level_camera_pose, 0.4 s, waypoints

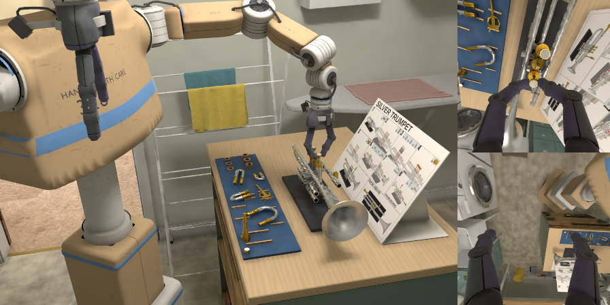R -199 215 596, 0 100 0, -17 0 99, 126, tips 0 -74 146, 0 74 147. L 234 600 1177, 0 100 0, 88 0 48, 11, tips 0 14 146, 0 -14 147. Base. Camera 784, -3 44 90, 100 6 0
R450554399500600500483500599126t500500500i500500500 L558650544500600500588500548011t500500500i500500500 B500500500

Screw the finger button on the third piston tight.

L558650544500600500591500459000t500490496i500514494
